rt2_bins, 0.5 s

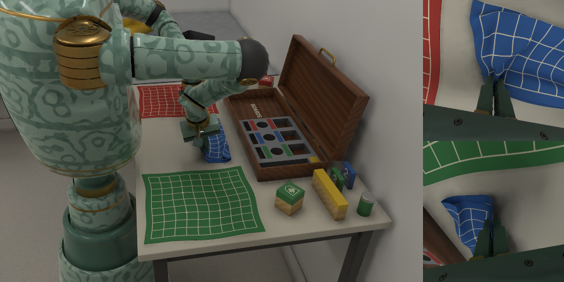R 339 9 838, 19 26 -95, -98 6 -19, 3. L 340 178 839, 1 0 -100, -5 -100 0, 5. Base. Camera 103 -958 1537, 21 80 -56, 97 -25 1

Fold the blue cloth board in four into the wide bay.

0 118 128 122 128 128 128 255 119 129 119 128 128 128 241 128 128 128
